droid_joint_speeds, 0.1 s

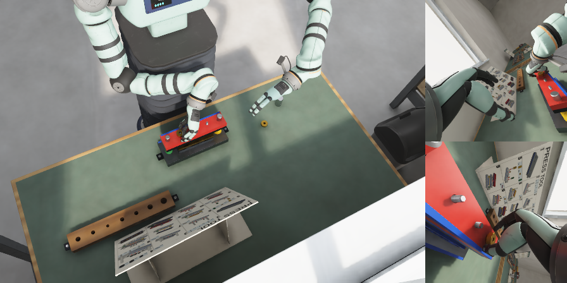R joints 22 3 -46 98 35 -159 107, 376 -112 126, -16 -56 -81, 96 -27 0, 23, tips 13 14 104, 13 64 105, 5 37 62. L joints 45 61 -54 97 144 -42 -48, 456 126 253, 0 -53 -85, -37 79 -49, 69, tips 13 2 105, 20 -80 105, 5 -81 105. Torso joints 425. Base. Camera 924 -313 1229, -39 23 -89, 44 90 4

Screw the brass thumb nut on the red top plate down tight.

[0.15, 0.52, -0.46, 0.42, 0.14, 0.47, -0.35, 0.79, 0.000, 0.000, 0.000, 0.001, -0.010, 0.003, 0.000, 0.000, 0.000, 0.00, -0.01, 0.00, -0.01, 0.00, 0.00, 0.00, 0.14, 0.000, 0.000, 0.000, 0.000, 0.000, 0.000, 0.000, 0.000, 0.000, 0.000, 0.000, 0.000, 0.00]
